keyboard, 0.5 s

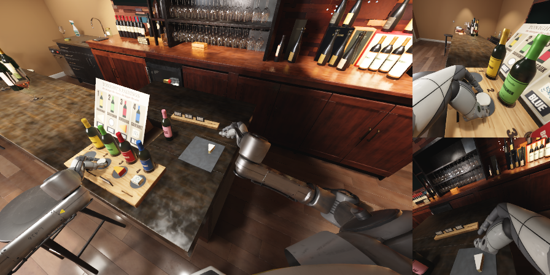R 80 464 522, -65 57 49, 61 1 80, 3, tips 16 36 134, 17 65 136, 7 47 80, -11 44 71. L -500 587 443, 31 70 64, 90 1 -44, 20, tips 14 -25 134, 16 -76 135, 7 -47 79, -11 -44 71. Base. Head -18 44. Camera 635, 0 69 72, 100 0 0

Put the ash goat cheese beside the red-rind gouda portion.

L> r2 x4 thumb 0 -1 0 index 0 3 0 middle -1 0 -1 ring 0 -1 -1
